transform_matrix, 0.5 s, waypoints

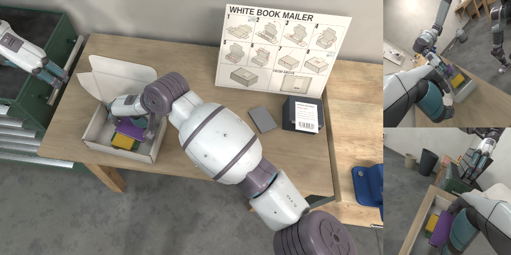R 644 1 995, 0 3 -100, 25 97 3, 94, tips 21 0 153, 30 113 155, 6 114 154. L 703 243 1109, 17 -4 -98, 25 97 1, 37, tips 22 -29 153, 30 -87 155, 5 -87 155. Base. Camera 302 -221 1698, 46 5 -89, 15 -99 2
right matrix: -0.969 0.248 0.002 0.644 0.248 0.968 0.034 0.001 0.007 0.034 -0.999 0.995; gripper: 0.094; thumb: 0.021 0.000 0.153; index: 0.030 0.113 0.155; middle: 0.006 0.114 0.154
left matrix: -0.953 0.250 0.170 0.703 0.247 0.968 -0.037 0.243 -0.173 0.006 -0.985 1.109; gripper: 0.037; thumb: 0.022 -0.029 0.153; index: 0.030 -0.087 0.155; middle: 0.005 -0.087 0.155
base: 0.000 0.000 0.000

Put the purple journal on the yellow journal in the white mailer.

right matrix: -0.985 0.171 0.005 0.651 0.171 0.985 0.031 0.045 0.001 0.032 -1.000 0.992; gripper: 0.079; thumb: 0.023 0.035 0.152; index: 0.030 0.092 0.155; middle: 0.006 0.105 0.154
left matrix: -0.953 0.250 0.170 0.703 0.247 0.968 -0.038 0.243 -0.174 0.005 -0.985 1.109; middle: 0.006 -0.087 0.155
